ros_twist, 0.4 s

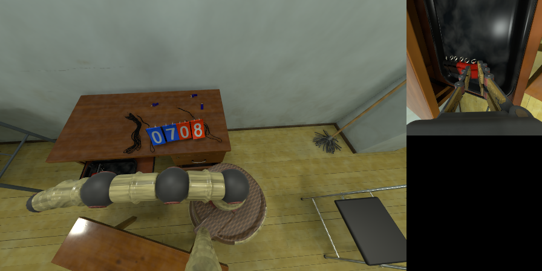R 609 594 37, 38 -26 -89, -74 49 -46, 19. Base. Camera 29 157 937, 39 -32 -86, -63 -78 1

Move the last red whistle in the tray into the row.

twist: {linear: {x: 0.004, y: -0.002, z: 0.003}, angular: {x: 0.00, y: 0.00, z: 0.00}}
gripper: {position: 0.031}
cmd_vel: {linear: {x: 0.000, y: 0.000}, angular: {z: 0.000}}
